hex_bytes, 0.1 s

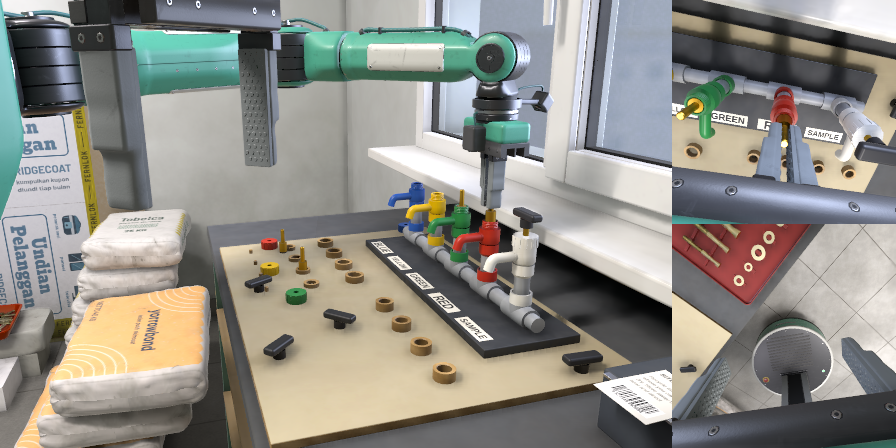R -77 58 326, 0 100 0, -41 0 -91, 110. L 234 215 854, 0 100 0, 28 0 -96, 6. Base. Camera 403, 0 28 96, 100 2 0

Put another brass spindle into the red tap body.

8067FE8038008008000007FF80984A800800800FF2800800800
